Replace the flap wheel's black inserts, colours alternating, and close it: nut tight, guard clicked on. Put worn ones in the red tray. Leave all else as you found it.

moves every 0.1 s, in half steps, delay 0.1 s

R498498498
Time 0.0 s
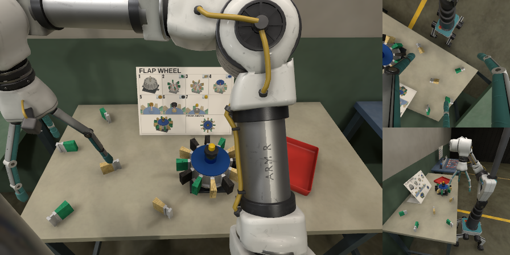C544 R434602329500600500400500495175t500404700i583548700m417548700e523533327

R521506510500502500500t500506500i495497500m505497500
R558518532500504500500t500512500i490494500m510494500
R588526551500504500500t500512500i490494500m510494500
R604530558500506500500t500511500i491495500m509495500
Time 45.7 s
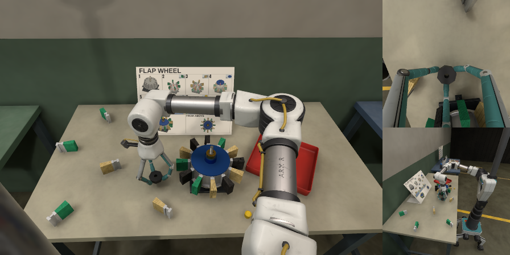C544 R471681370500600499559501580042t500473698i524514699m476514699e558595356

R498530498
R498512496
hold
R498498498
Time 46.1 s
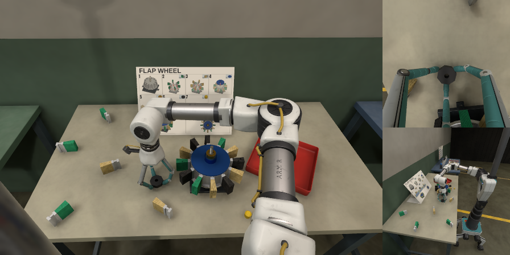C544 R471687370500600499559501581042t500473698i524514699m476514699e557599357

hold
Rt500514497i480489494m519490494
Rt500505499i493496498m507496498
Rt500499500i501500500m499500500
Rt500499500i501500500m499501500
Rt500498500i501501500m499501500
Rt500498500i502501500m499501500
Rt500496500i503502500m497502500
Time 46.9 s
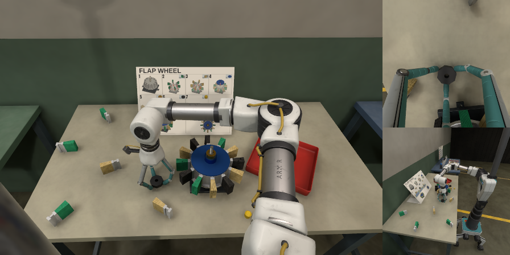C544 R471687370500600499559501581046t500471699i526515699m474515699e557599357

Rt500497500
Ri503501500m497501500
Rt500499500i502501500m498501500
R498494498t500498500
R498466498t500498501
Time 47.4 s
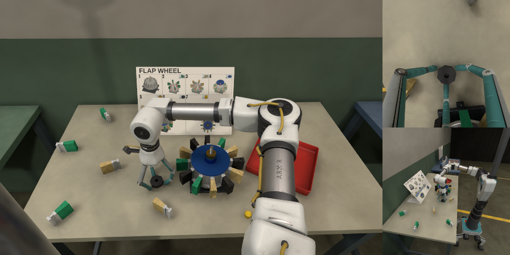C544 R471687370500600499559501581054t500467699i529517699m471517699e557599357

R498434498
R498412498
R500408498e509452491
R498408498
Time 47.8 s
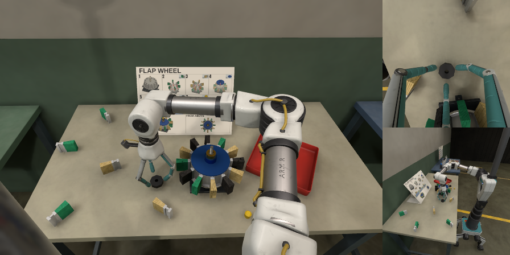C544 R471678370500600500559500581057t500465700i530517699m470517699e558594356

R502408500
R522408502500498500500
R548410506500496500500
R577420510500492500500
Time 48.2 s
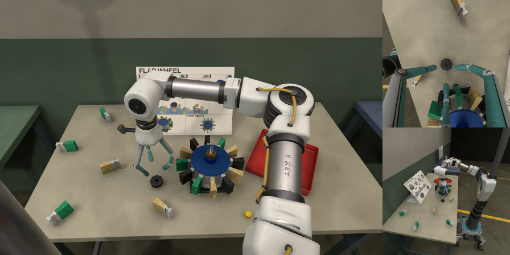C544 R472664371500600499559501581057t500465700i530517699m470517699e560586354

R597428515500492498500
R607436516500492498500e586480452
R611438516500490498500
R613448516500490500500
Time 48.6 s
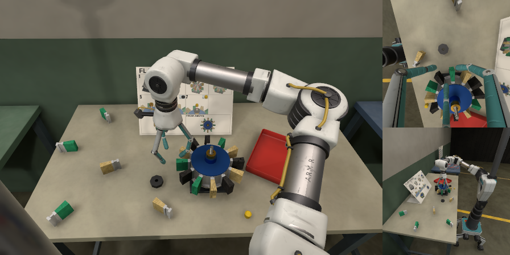C544 R486650373500600500556500583057t500465700i530517699m470517699e573582347

R617460519500490498500
R617484519500492498500
R609504518500492498500
R577530510
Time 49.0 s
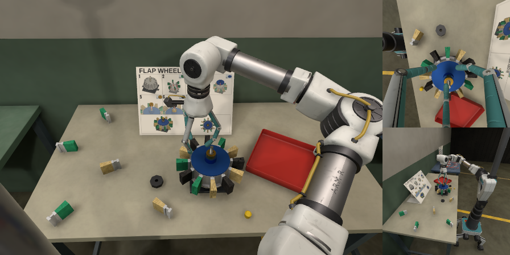C544 R510641377500600500550500587057t500465700i530517699m470517699e588582337

R542550505e532526478
R514562501500498498500e517524491
R502562500
R498562498
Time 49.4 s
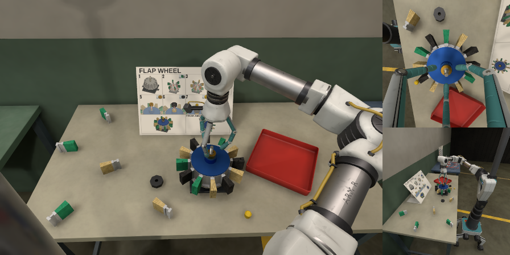C544 R521649379500600500548500588057t500465700i530517699m470517699e596587332

R498560496
R496540498
R498518498
hold
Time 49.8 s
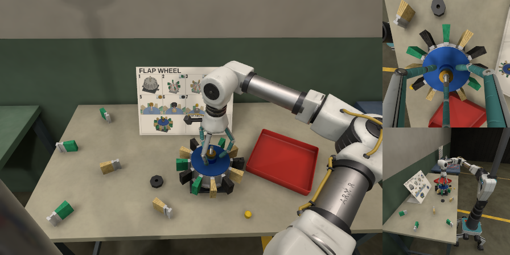C544 R521660379500600500547500588057t500465700i530517699m470517699e596591333

hold
hold
Rt500503500i498499500m501499501
Rt500509500i493496500m506496501
Rt500502500i499500500m501500500
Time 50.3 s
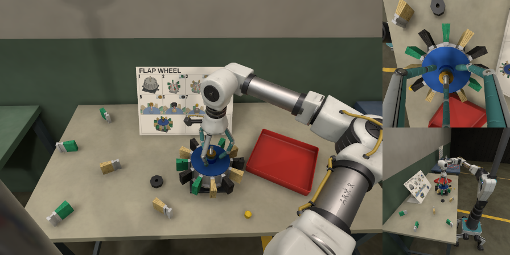C544 R521660379500600500548500588056t500466700i530517699m470517699e596591333

Rt500510498i488493497m513493497
Rt500503500i499499500m502499500
Rt500504501i497498501m503498501
Rt500506499i492496499m508495499
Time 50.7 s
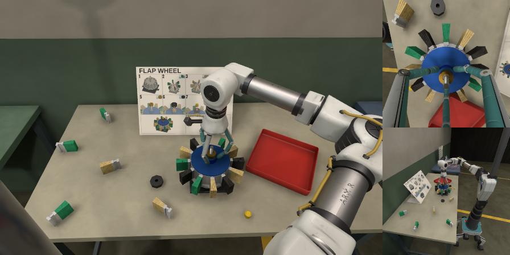C544 R521660379500600500548500588040t500474699i522513698m477513698e597591332

Rt500520493i475486491m525485490
R498496498t500530488i464479483m537479483
R496490498t500524491i470482487m531482487
R496480498t500521493i472483489m528484489
R498466500t500520494i473483489m527486489
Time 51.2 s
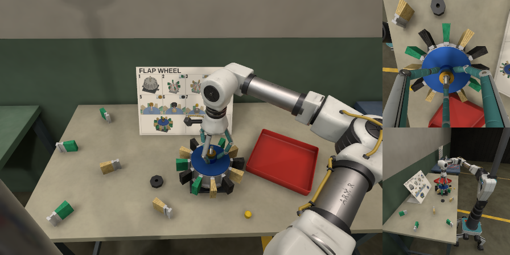C544 R521660379500600500548500588035t500477698i521513699m479511699e597591332

R498454500t500519494
R498440498500500500500
R498434498i474483489m527487490
R496430498i473483489e496472496
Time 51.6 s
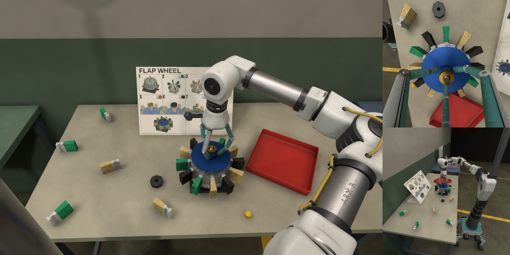C544 R521653379500600500548500588036t500476698i521513699m479511699e596589332

R490432501t500520494m528486490e490472501
R467438514e471470518
R440448530e447470536
R408464545
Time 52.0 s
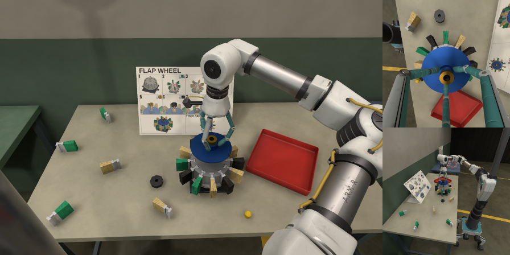C544 R520642380500600500548500588036t500477698i521513699m478512699e594584333

R396484550t500519494i474483489m527487489
R390504554
R392518552t500518495m526488490
R396538550
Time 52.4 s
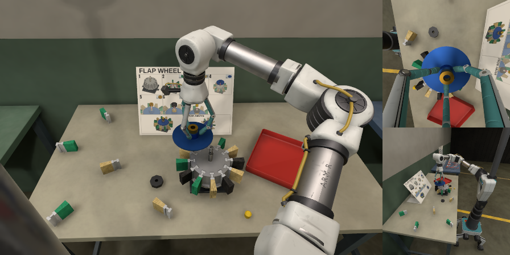C544 R503639389500600499548501588036t500477698i522512699m480512699e577580344

R402552549t500519494i471483488m526486490
R404560547
R408562545
R425568537e428532529
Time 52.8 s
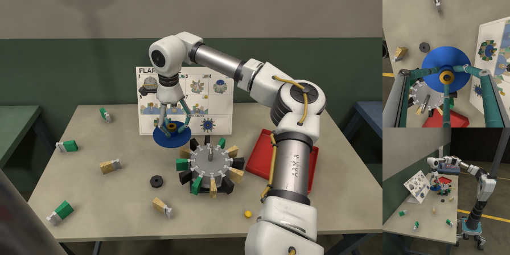C544 R485648398500600499548501588036t500477698i523512699m480513699e560584353

R446572526e448532520
R471574512
R488572503
R498572498i470484488
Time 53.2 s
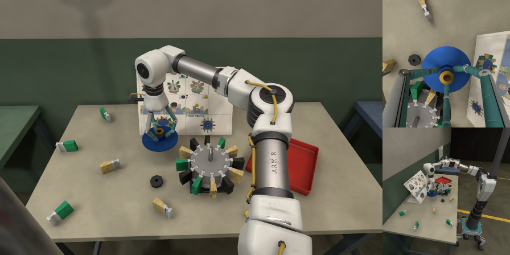C544 R474661404501600499548501588036t500477698i523512699m480513699e549589357

R500570496
R498570496
R498570498
R498560498
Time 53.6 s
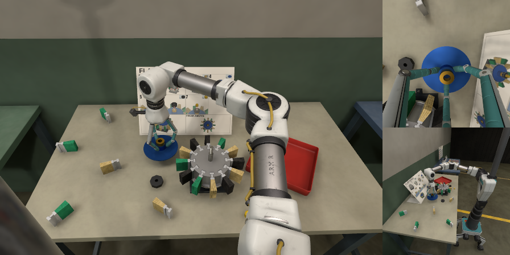C544 R474675404500600500548500588036t500477698i522512699m480512699e550596358

R498548498
R498526498
hold
hold
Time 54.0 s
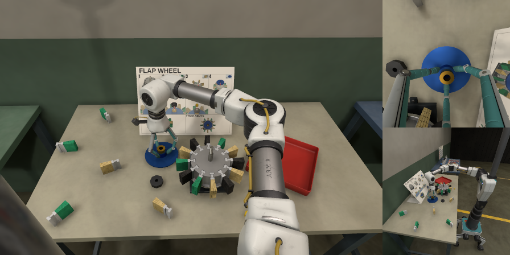C544 R474685404500600500548500588036t500477698i522512699m480512699e549601359

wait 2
R498498496t500514496i477488492m519489493
Rt500505499i492496498m507496498
Rt500499500i501500500m499500500
Rt500499500i501500500m499501500
Rt500498500i501501500m499501500
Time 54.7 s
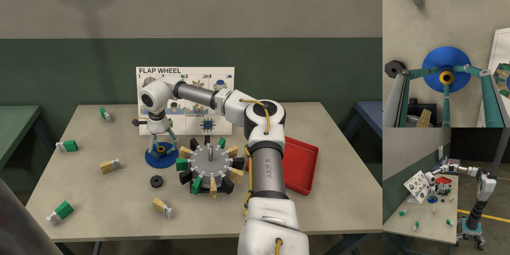C544 R473685404500600500548500588040t500475698i524513699m478513699e549602359

Rt500498500i501501500m498501500
Rt500495500i503502500m495503500
Rt500495500i504502500
Rt500496501m496502501
Rt500498501i501501500
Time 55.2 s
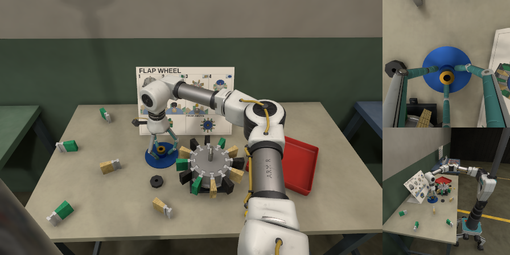C544 R473685404500600500548500588050t500469698i528516699m473516699e549602359

R498492500t500498501
R498464500m499500500
R500432498
R508404495
R519394489
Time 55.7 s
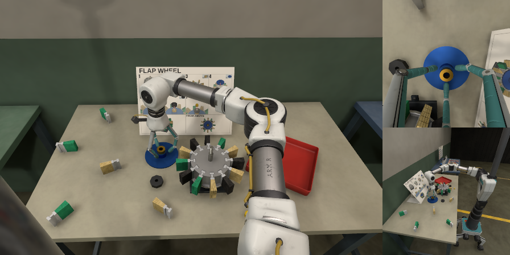C544 R473682405500600500547500588053t500467700i528516699m472517700e550599359

R539390485
R558392478e554444476
R580400472
R595412467
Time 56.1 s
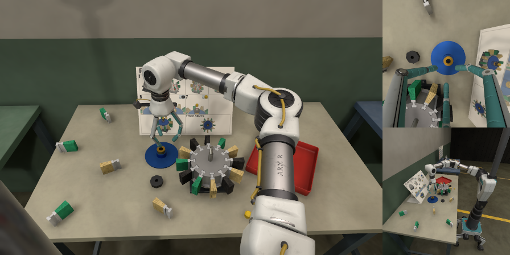C544 R480661402500600500547500588053t500467700i528516699m471517700e556590356

R603422464
R607430462
R611440460
R613450460
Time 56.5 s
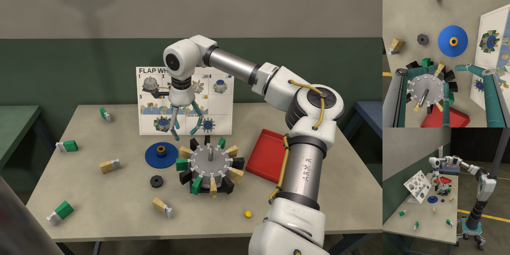C544 R498647396500600500547500588053t500467700i528516699m471517700e573583348

R617466459
R622480457e591506431
R624494455e592516425
R624506457e588520420
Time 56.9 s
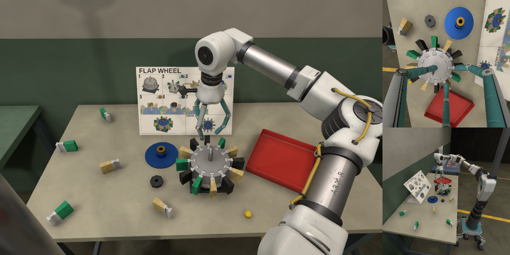C544 R520640389500600500547500588053t500467700i528516699m471517700e590583336

R617526459
R607544462
R580562470
R552564480
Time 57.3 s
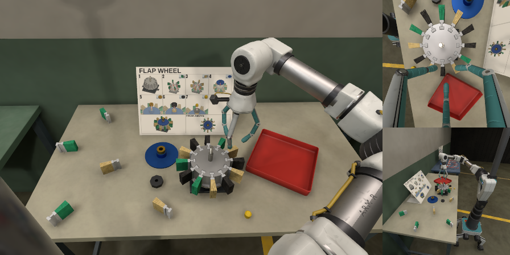C544 R540643383500600500547500588053t500467700i528516699m471517700e605588322

R523546490
hold
hold
hold
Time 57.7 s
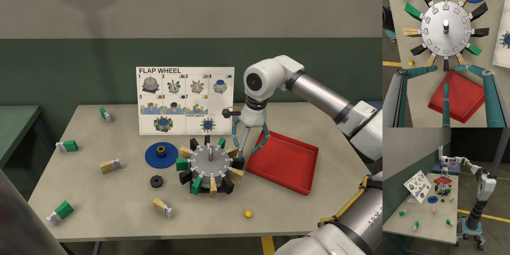C544 R549653380500600500547500588053t500467700i528516699m471517700e610593316

R498498498t500503500i498499500m503498500
Rt500505500i493496500m505497500
Rt500505500i492495500
Rt500505500i496498500m505497500
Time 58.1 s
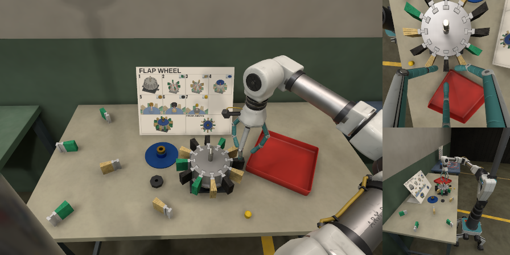C544 R549653380500600500547500588048t500470700i526515699m474515700e610593316

Rt500505500i497498500m505497500
Rt500504499i496498499m505497499
Rt500512496i484491495m515491495
Rt500502500i498499500m503498499
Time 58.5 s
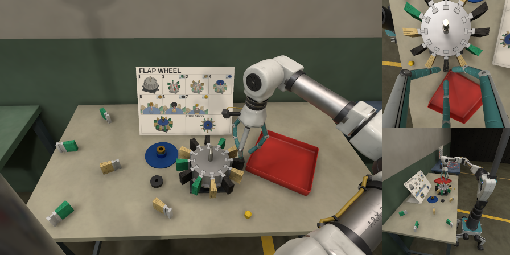C544 R549653380500600500548500588034t500476699i520511699m480512699e610593316

R498500498t500498501i504502502m497502501
R498520498
R498542498
R498554496
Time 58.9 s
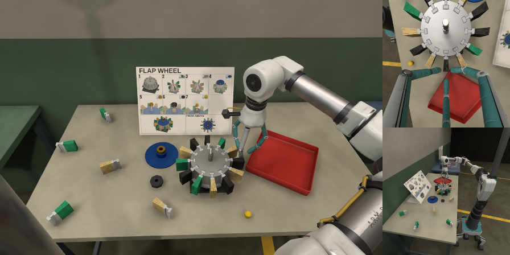C544 R549654380500600500548500588031t500478699i519511699m482511699e610593316

R498552498
R498550496
R498544498
R498528498
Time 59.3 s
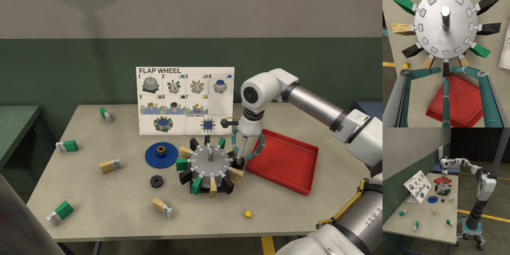C544 R549663380500600500548500588032t500477699i519511700m481511699e611597316

hold
R496500498
hold
hold
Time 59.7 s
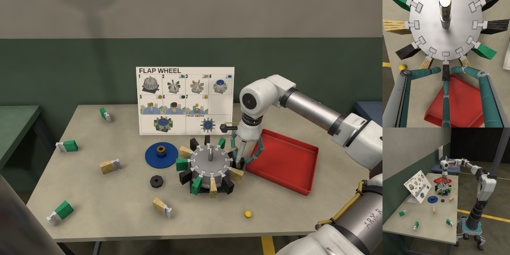C544 R549668380500600500548500588032t500477699i520511700m481511699e611598316

R498498498t500502500i497499500m502499500
Rt500504500i495498500m503498500
Rm503498500
Rt500504501i496497500m503498501
Rt500504501i497498500m503498501
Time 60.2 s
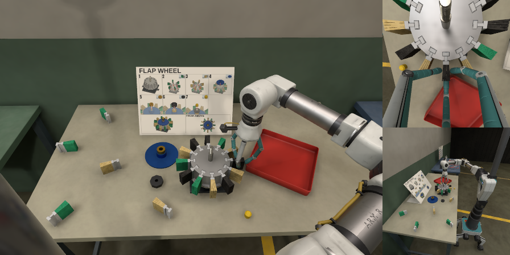C544 R549668380500600500547500588024t500481699i515509700m484510699e611598316

Rt500504500m504498500
Rt500506498i492495497m508495497
Rt500511495i484490493m515491493
R498496498t500512495i482489492m515491493
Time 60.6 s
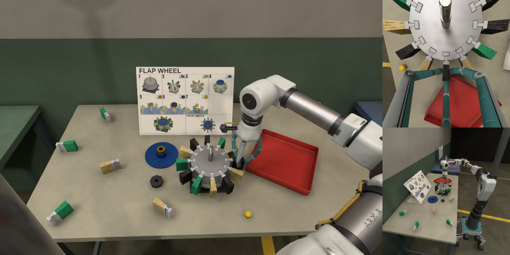C544 R549668380500600500548500588018t500484699i513508699m487508699e611598316

R498488498500500504500t500511496i485491494m513493495
R500476498499500508500t500514495i480488492m517490493e509492485
R500462498t500517494i477486490m521488491
R498454498i476485489
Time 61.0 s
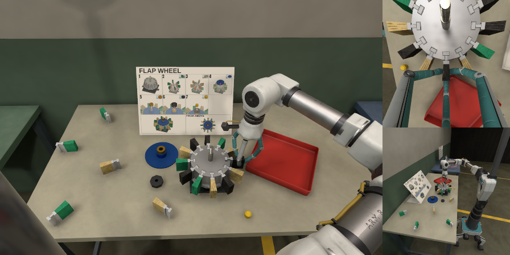C544 R549667380498600499548502588016t500485698i512508699m488507698e611598315

R496448498500500502500
R498444498i477485489
R500436498
R508436499500502500500
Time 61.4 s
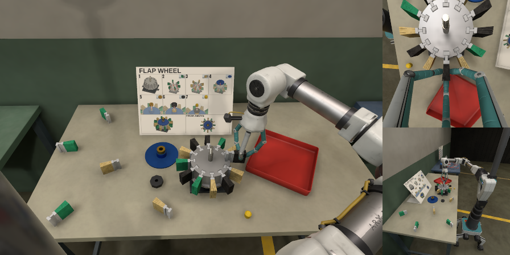C544 R549657380496600499547502588016t500485698i512508699m488507698e611595315

R540450507500516500500
R575470516500530500500
R601498519500542500500
R609520520500546498500i478484489m521489491
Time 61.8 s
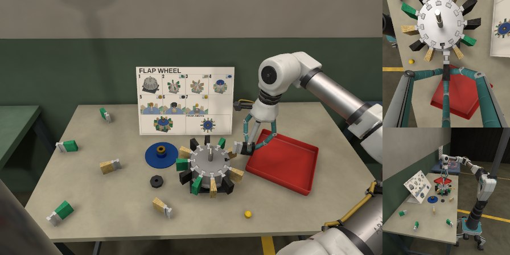C544 R558649382495600500557503582016t500485698i512508699m488507698e613593312

R605544520500548498500
R593562519500548498500e520522467
R577576514500542498500e516522469
R557576510502532498500e512520479
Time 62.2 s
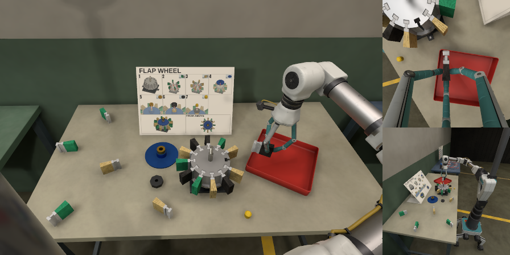C544 R575656385496600501577503564016t500485698i512507699m488507698e617597306

R534552505502520498500
R514524501
hold
hold
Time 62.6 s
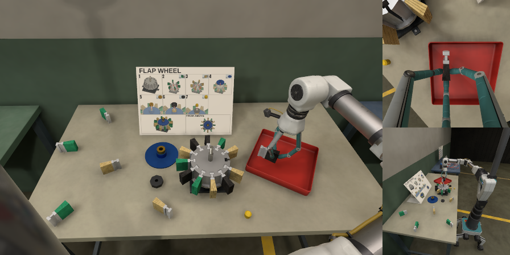C544 R583667387496600502586502552016t500485698i512507699m488507698e618600303

hold
R494518498
R490538497500500498500
R488554497
R488552499502500496500
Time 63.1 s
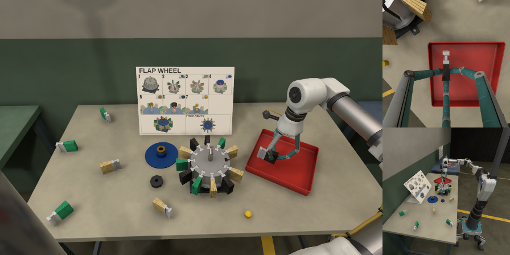C544 R582671387497600502586502551016t500485698i512507699m488507698e618600303

R492542497
R494530498
Ri477483489m520489492
R498506498
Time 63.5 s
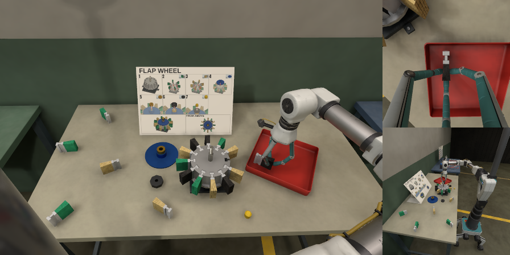C544 R581678387499600502586500551016t500485698i512507699m488507698e618602304

hold
hold
R498498498500500498500t500508497i488491495m510495496
Rt500501500i499500500m500500501
Rt500499500i501501500m499501500
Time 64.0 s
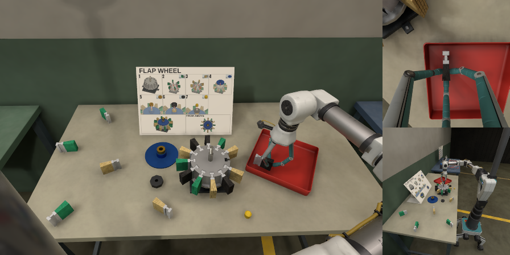C544 R581680387499600503586500551016t500485698i512507699m488507698e618603304

Rt500499500i501501500m499501500
Rt500498500i501501500m499501500
Rt500498500i502501500m498501500
Rt500495500i505503500m495503500
Rm495503500
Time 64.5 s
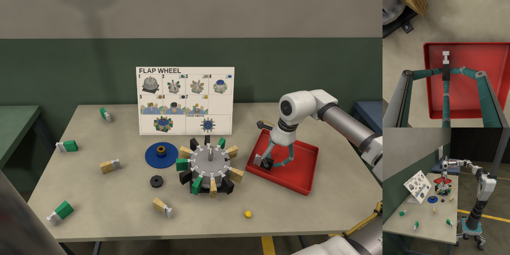C544 R581680387499600503586499551021t500482699i514509699m486508699e618603304

hold
Rt500499501m498501501
R496478498
R494446496i501500500
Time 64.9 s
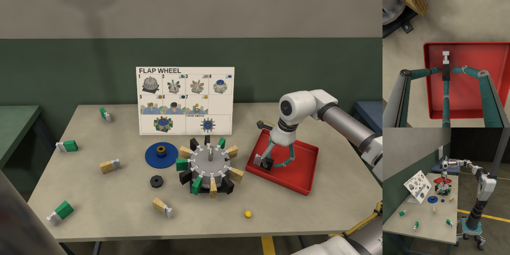C544 R581680387499600503586499551032t500477699i519511699m481511699e618603304

R481420487500506500500
R458412471500516500500
R435416455498524500500
R420424442498528500500e500478500
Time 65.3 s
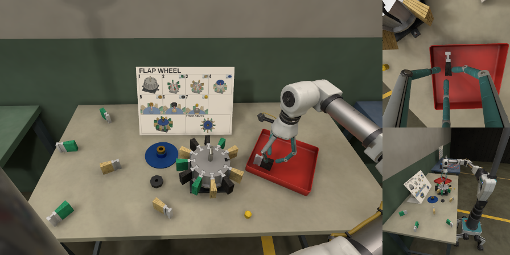C544 R578669385499600503588499548033t500477700i520511699m480512700e618600303

R409436435498530500500e500480502
R401454430498532500500e496484504
R397472426496532500500e493486512
R395484426496532500500
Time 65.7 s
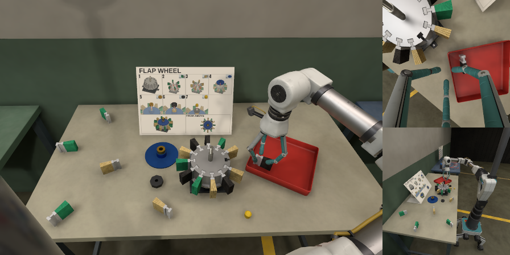C544 R565658376500600503594499533033t500477700i520511699m480512700e617597304

R395488424496530502500
R395490424498532502500
R411502435498526502500
R435524453498520502500
